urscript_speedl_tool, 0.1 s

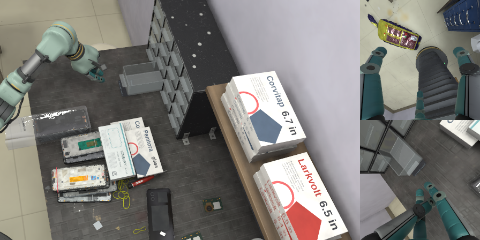R -71 1109 808, 49 86 17, -75 51 -41, 27, tips 0 34 130, 12 12 155, -11 6 155. L -643 973 656, 0 100 0, 95 0 31, 142, tips 0 82 147, 71 -41 147, -71 -41 147. Camera 1995, 15 85 50, 98 -17 0

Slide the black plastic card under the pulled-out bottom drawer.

halt
